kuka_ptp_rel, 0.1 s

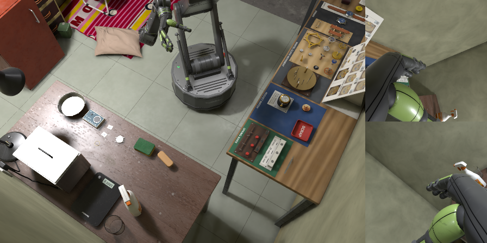R joints 31 34 11 138 23 -81 104, 487 -297 1251, 84 54 -7, 54 -84 6, 96, tips 15 -12 123, 21 106 124, 4 106 125, -13 107 122, -28 104 102. L joints 30 57 38 128 89 -80 110, 373 314 1333, 45 -89 5, -87 -43 22, 96, tips 15 12 123, 21 -106 124, 4 -106 125, -13 -107 122, -28 -104 102. Torso joints 427. Base. Camera 1396 -517 2338, -43 10 -90, 29 96 -3

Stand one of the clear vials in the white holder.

R: PTP_REL {A1 0.03, A2 -0.02, A3 -0.09, A4 -0.11, A5 -0.06, A6 0.07, A7 -0.02}
L: PTP_REL {A1 0.00, A2 -0.01, A3 -0.12, A4 -0.06, A5 -0.06, A6 0.07, A7 -0.05}
SET_base({forward 12.3, left -5.8, turn_left 0.19})
